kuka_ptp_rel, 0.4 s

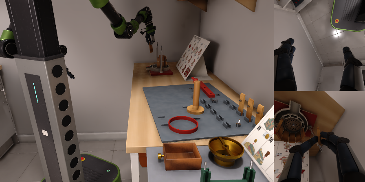R joints -4 43 70 -25 -111 -61, 751 -194 1107, 38 19 -90, 43 83 35, 3, tips 0 -10 145, 12 10 146, -12 10 146. L joints 0 -43 129 0 -108 0, 191 222 885, 30 0 -95, -95 0 -30, 126, tips 0 75 145, 12 -74 147, -12 -74 147. Torso joints 741. Base. Camera -754 -962 1339, 80 49 -36, 51 -86 -4

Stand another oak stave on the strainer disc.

R: PTP_REL {A1 1.31, A2 -2.69, A3 -5.15, A4 -3.42, A5 4.72, A6 9.78}
R: GRIP(0.0)
L: PTP_REL {A1 0.39, A2 0.13, A3 -0.11, A4 -0.12, A5 -0.06, A6 -0.41}
